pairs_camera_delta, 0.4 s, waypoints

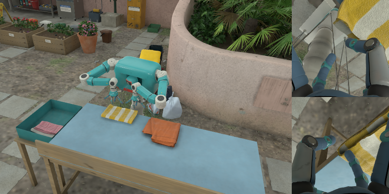R -316 45 2194, -6 87 50, -33 45 -83, 26, tips 0 -20 123, 92 0 112, 0 20 123, -97 0 108. L -102 86 2147, -7 85 52, -33 48 -82, 27, tips 0 20 123, 96 0 108, 0 -20 123, -94 0 110. Base. Camera 2095, 5 -84 -54

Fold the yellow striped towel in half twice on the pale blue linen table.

R: position x=+2 y=-29 z=-18 rotation rx=+0.1 ry=+0.0 rz=+0.0 thumb thumb_x=+0 thumb_y=+0 thumb_z=+0 index index_x=+4 index_y=+0 index_z=-4 middle middle_x=+0 middle_y=+0 middle_z=+0 ring ring_x=+0 ring_y=+0 ring_z=+0 | L: position x=+1 y=-25 z=-17 rotation rx=-0.1 ry=+0.0 rz=+0.0 grip=-1 thumb thumb_x=+0 thumb_y=+0 thumb_z=+0 middle middle_x=+0 middle_y=+0 middle_z=+0 ring ring_x=-2 ring_y=+0 ring_z=-2 | base forward=+0 left=+0 turn_left=+0.0
